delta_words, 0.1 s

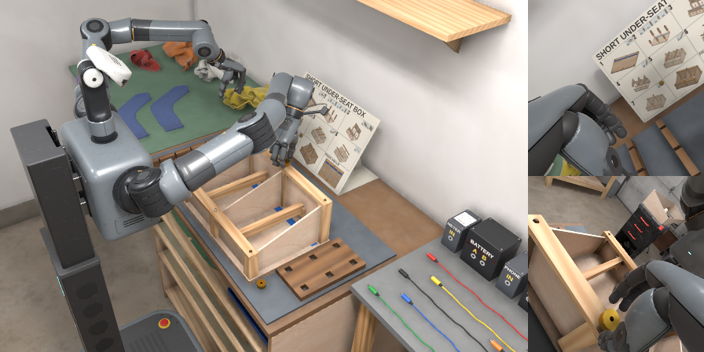R 75 980 1313, -1 100 0, -55 0 -83, 38, tips 17 19 124, 26 74 124, 6 74 124, -13 40 66. L -96 921 1648, 1 100 0, -83 0 -55, 54, tips 17 13 122, 24 -58 126, 6 -57 124, -12 -33 68. Base. Camera 1196, 0 62 78, 100 -1 0

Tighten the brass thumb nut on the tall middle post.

R right 1 down 2 near 1 ccw 2 tipright 1 close 1t500500500i500499500r500500500 L right 1 near 1 tipaway 0 close 1t500500500i500500500m500500500r500499500 B500500500
